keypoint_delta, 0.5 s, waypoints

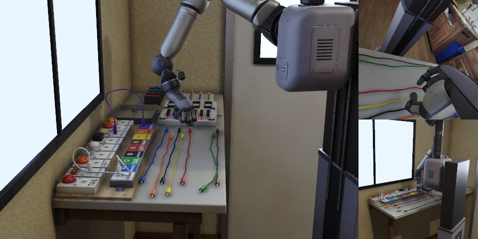R 16 461 1526, -3 99 15, 67 13 -73, 10, tips 14 23 91, 15 56 92, 6 37 62, -8 33 55. Base. Camera 543, 0 28 96, 100 0 0

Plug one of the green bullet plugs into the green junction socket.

R579540580512476562539471591t500500500m500500500r500500500
